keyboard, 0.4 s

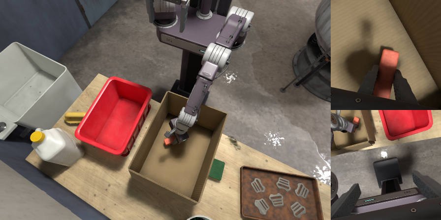R -2 443 549, 0 100 0, -90 0 43, 110. L 26 915 247, -20 98 -9, -40 0 92, 32. Camera 1862, -1 91 42, 100 2 0

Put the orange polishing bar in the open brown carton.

L> f14 z24
